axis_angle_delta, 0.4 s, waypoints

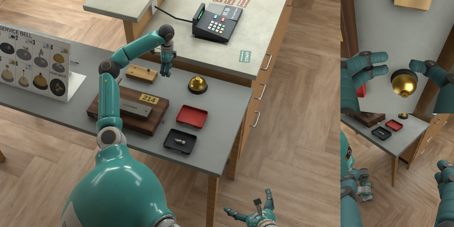R 344 -323 271, 28 78 -56, 96 -26 11, 126, tips 0 -75 146, 12 74 147, -12 74 147. L 528 477 103, -3 -3 -100, 76 64 -5, 31, tips 0 27 130, 12 -21 131, -12 -21 131. Base. Camera -147 -720 1520, 30 54 -79, 84 -54 -5

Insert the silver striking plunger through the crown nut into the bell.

right position: 0.0 0.0 0.0
left position: -3.7 6.9 -1.2; rotation: 0.27 -0.19 0.94 6.1; gripper: 2.3; thumb: 0.0 -0.4 -0.1; index: 0.0 0.2 -0.1; middle: 0.0 0.2 -0.1
base: 0.0 0.0 0.0
